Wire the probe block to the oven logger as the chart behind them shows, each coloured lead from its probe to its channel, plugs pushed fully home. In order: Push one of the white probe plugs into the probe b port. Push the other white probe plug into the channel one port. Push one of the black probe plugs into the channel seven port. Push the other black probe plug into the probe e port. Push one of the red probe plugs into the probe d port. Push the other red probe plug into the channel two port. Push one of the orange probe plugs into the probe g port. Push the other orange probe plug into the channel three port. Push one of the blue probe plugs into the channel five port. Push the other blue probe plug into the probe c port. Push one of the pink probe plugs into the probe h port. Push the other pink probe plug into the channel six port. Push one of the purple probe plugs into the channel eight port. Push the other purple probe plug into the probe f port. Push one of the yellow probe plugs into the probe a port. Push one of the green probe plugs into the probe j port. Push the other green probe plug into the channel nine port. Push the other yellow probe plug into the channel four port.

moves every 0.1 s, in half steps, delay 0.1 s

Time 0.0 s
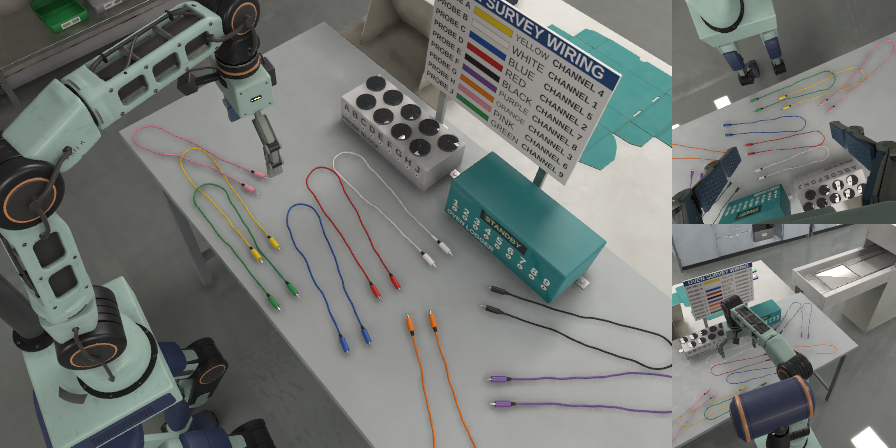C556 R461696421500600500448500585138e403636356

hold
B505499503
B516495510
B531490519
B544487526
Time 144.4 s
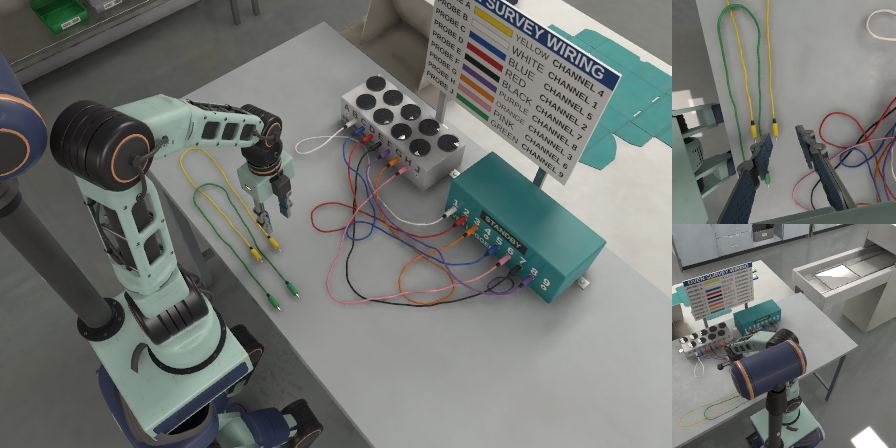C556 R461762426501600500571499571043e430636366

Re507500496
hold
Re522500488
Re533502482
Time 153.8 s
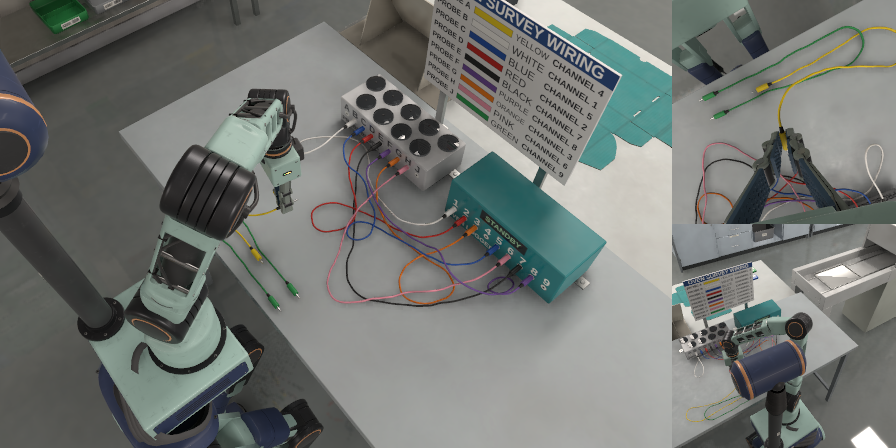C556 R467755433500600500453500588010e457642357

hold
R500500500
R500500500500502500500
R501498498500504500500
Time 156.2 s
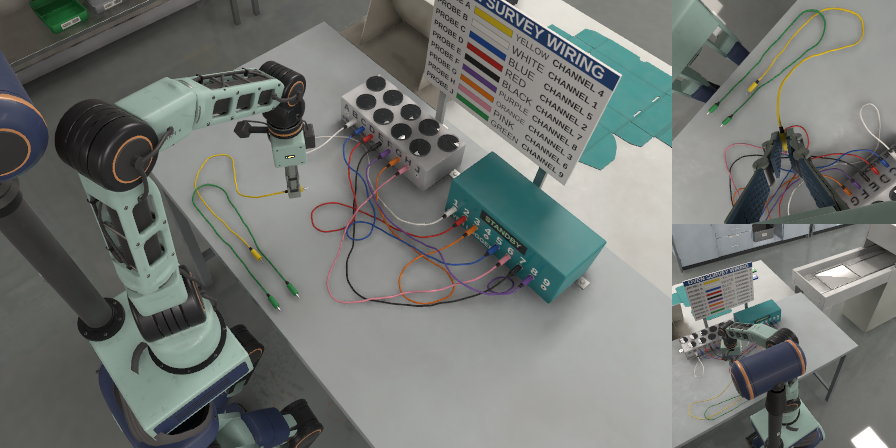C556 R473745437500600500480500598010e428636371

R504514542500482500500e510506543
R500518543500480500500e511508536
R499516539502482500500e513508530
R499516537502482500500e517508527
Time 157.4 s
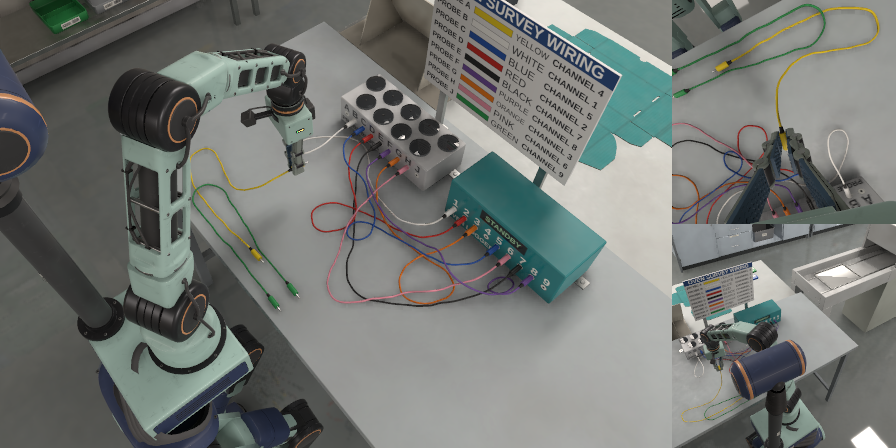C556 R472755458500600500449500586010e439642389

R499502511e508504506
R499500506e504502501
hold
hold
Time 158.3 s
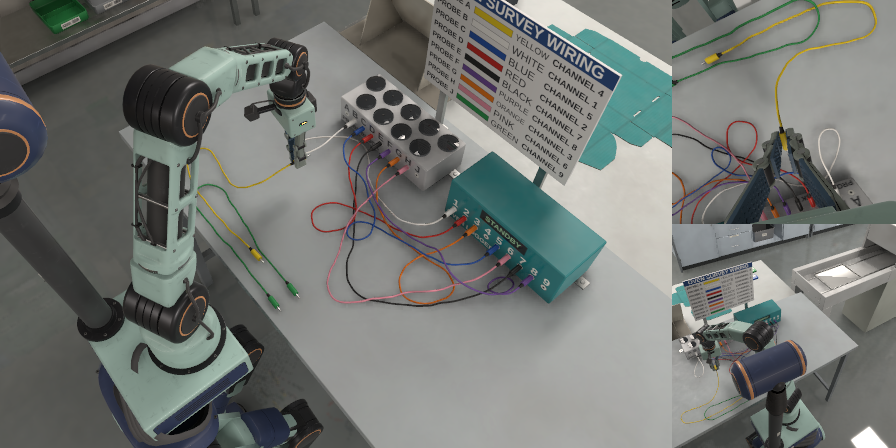C556 R474757468500600499446501584010e444647399

R534524603502490500500
R534524603502490500500
R534524603502490500500
R535526599503490497500
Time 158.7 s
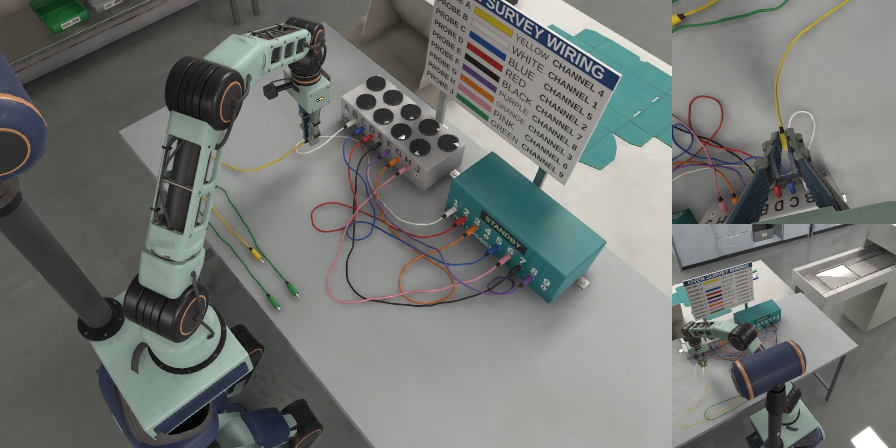C556 R482762490500600499440501580010e452662417

R536532580
R534536555502496500500
R534526537502498500500
R529512526
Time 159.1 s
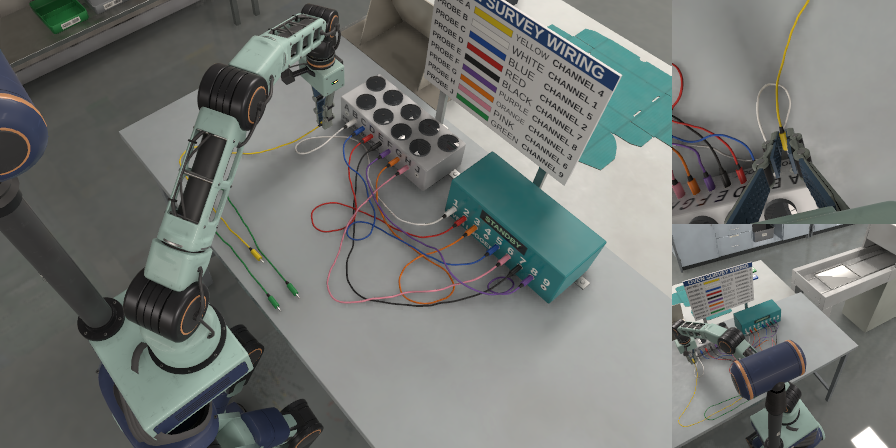C556 R489769505500600499436501577010e457677428

R515502513
hold
hold
hold
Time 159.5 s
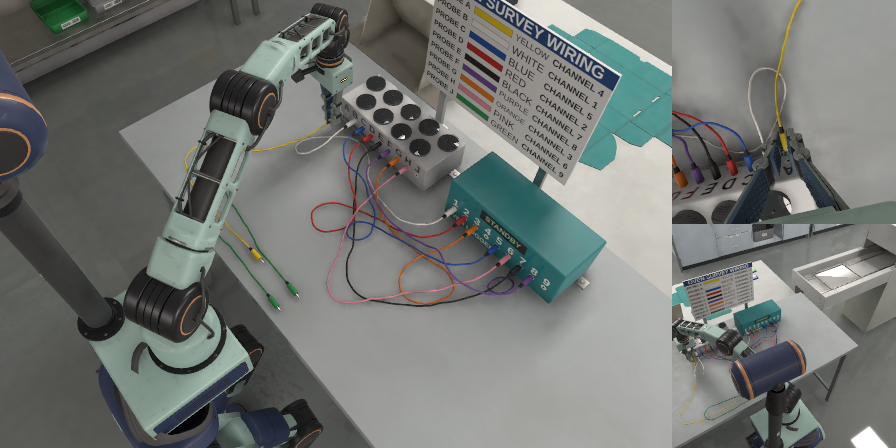C556 R492770508500600500437500577010e458679429

R504502501
R509504502
R513504503
R512502505
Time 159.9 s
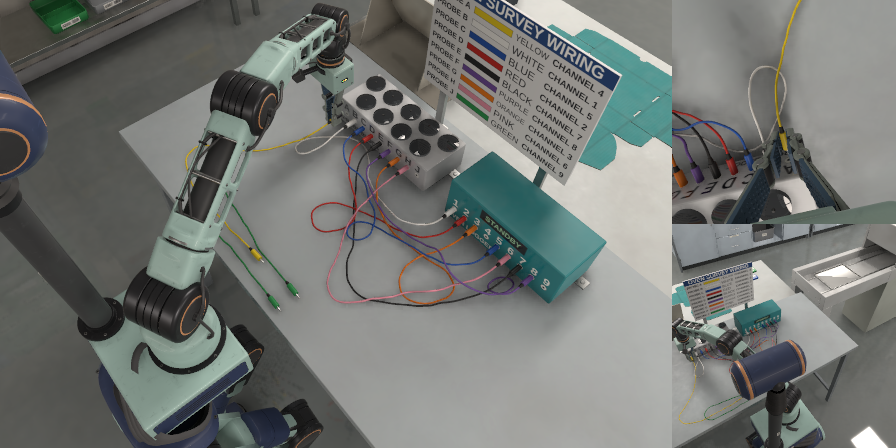C556 R493770508500600500437500577010e459681430

R509502504
R507502504
R510500506
R510500508
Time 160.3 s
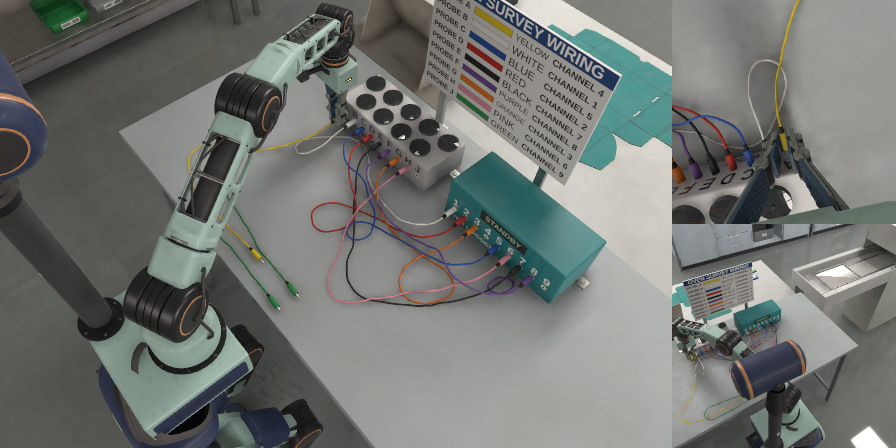C556 R495771509500600500437500577010e460683431

R513500511502500500500
R515500513
R518500514
R521500518
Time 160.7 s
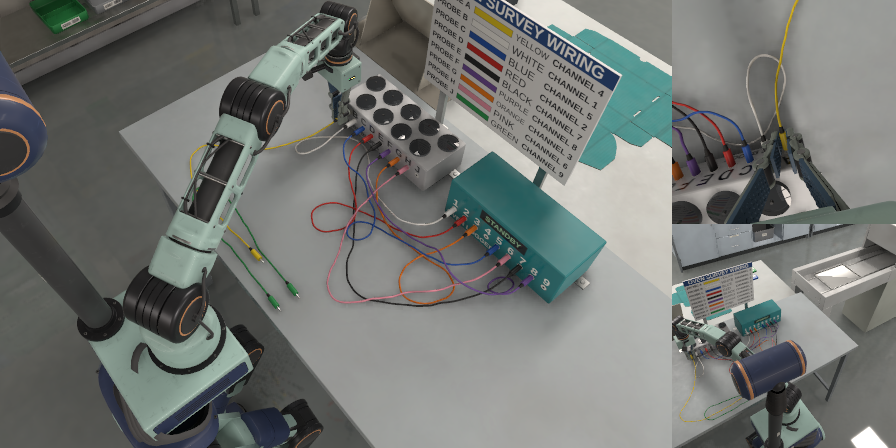C556 R496771510499600499437500577010e462687433

R526500520
R523500519
R515500513
R505500505
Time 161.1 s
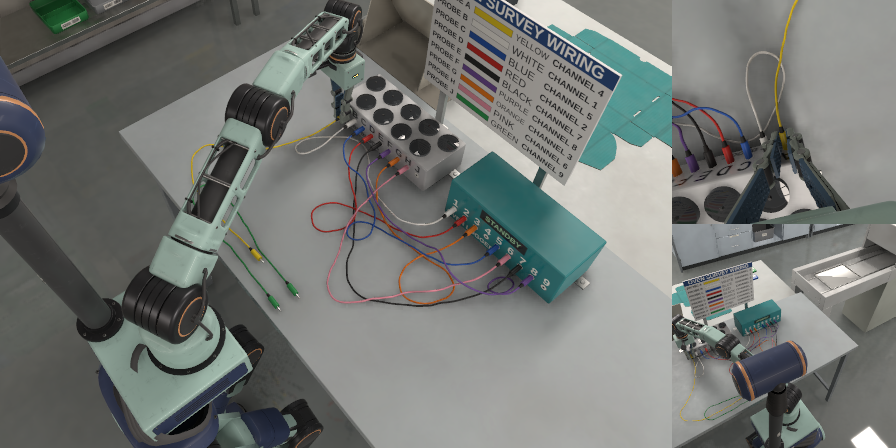C556 R498771512498600498437501577010e463691434

hold
R505498503
hold
hold
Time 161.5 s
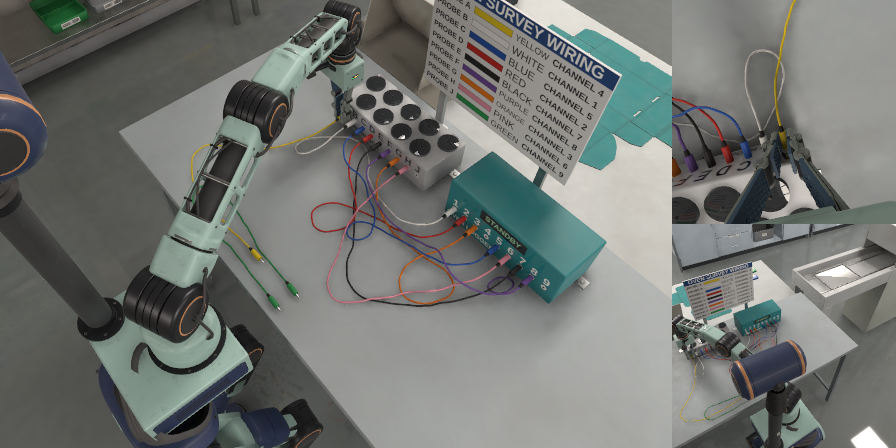C556 R498771511499600499437500577010e462688433

R500500500500500500500
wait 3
R500500500500500500510
R500500500500500500509
hold
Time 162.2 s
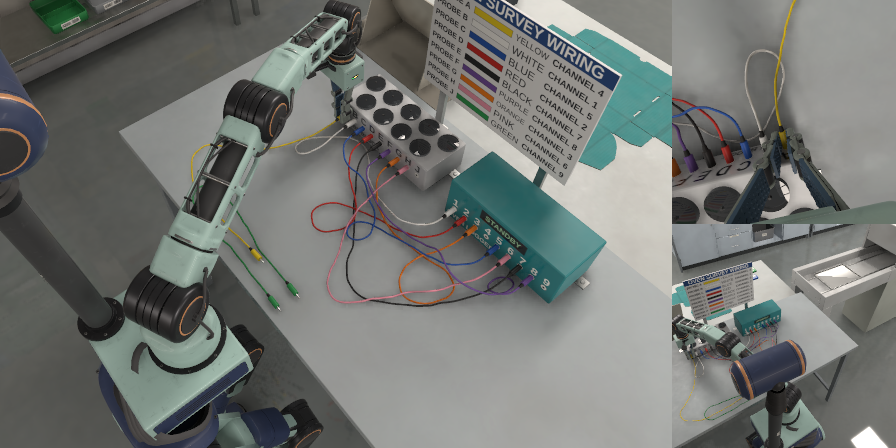C556 R498771511499600499437500577013e462688433

hold
hold
R495482495501500498500
R485460489503500497505
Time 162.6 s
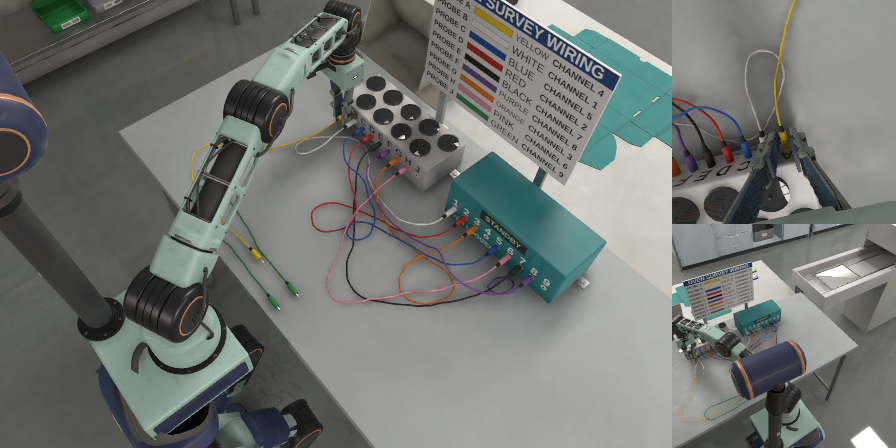C556 R498771511499600499437500577019e462686432

R462450470503504497500
R438458449500512500517
R423472437500526500500
R421486437500540500514
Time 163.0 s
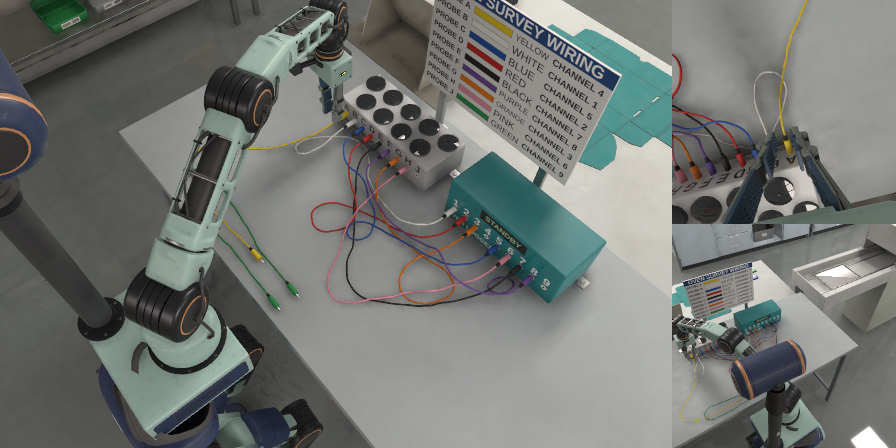C556 R488761503501600501442499582035e453667422

R434492448499540502500
R454496462499532502500
R476500479498518500500
R490500492
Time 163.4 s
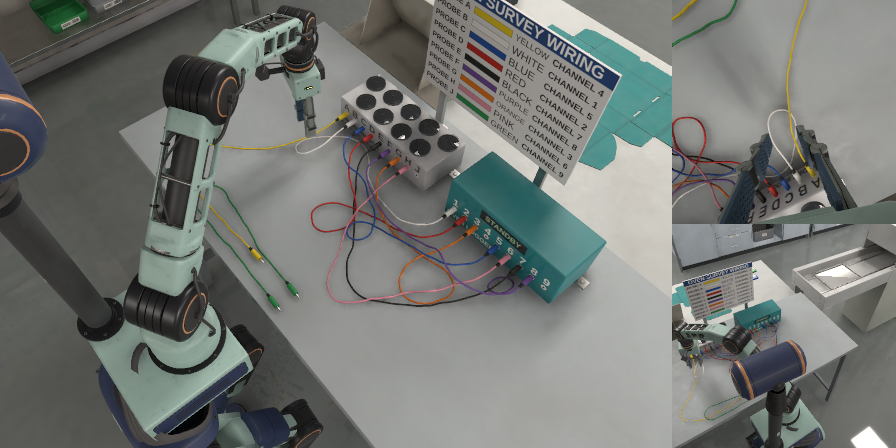C556 R475760493501600502466499594044e445657415

hold
R500500500499500502500
hold
hold
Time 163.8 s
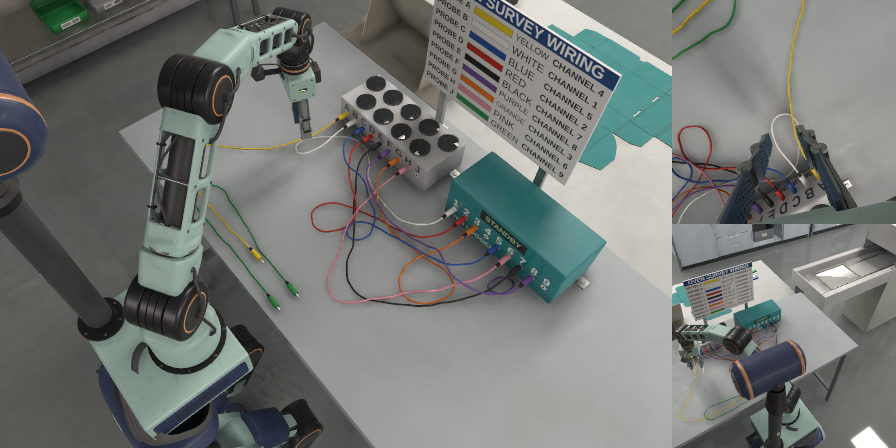C556 R474760492501600501467499594044e446658415

R500496500
R500484500e500482500
R500468500e500466500
R500456500e500458500
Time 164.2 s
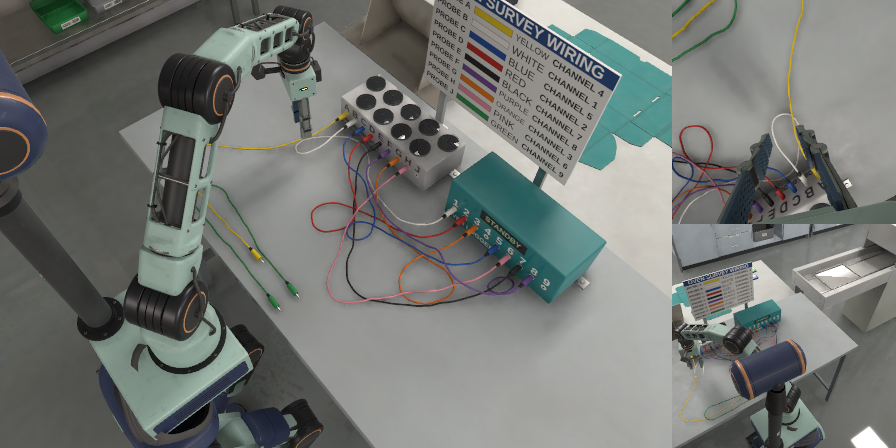C556 R474757492501600501467499594044e446654415

R500448500e500456498
R500452500e500456498
R500458500e500458500
R500458500e500458500
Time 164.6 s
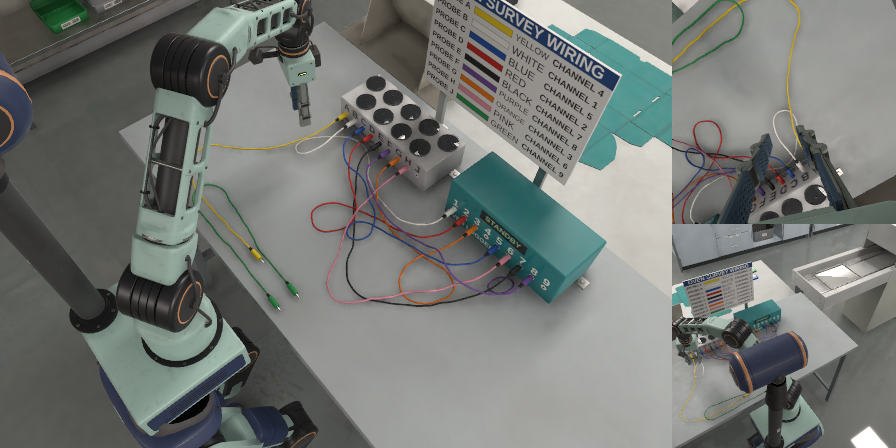C556 R474746492501600501467499594044e445644415

R500458500e500458500
R500458500e500458500
R500460500e500458500
R500462500e500458500
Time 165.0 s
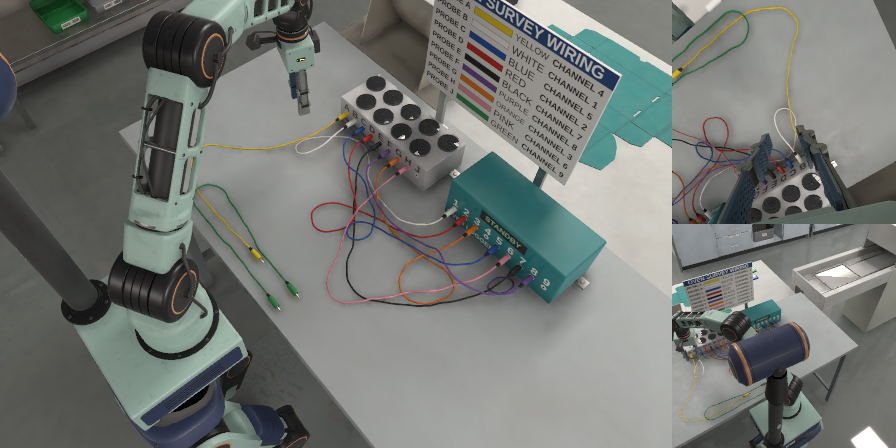C556 R474737492500600501467499594044e445635415

R500462500e500458500
R500466500e500460502
R500478500e500470502
hold
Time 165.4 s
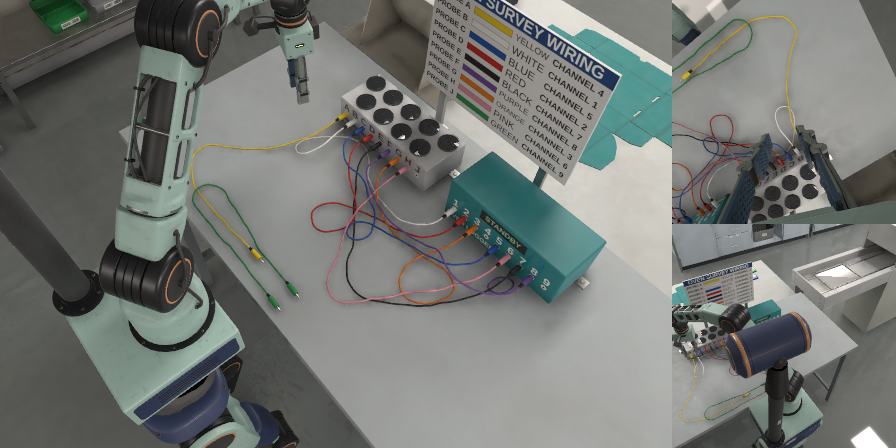C556 R474729492501600501467499594044e446627415

hold
hold
hold
hold
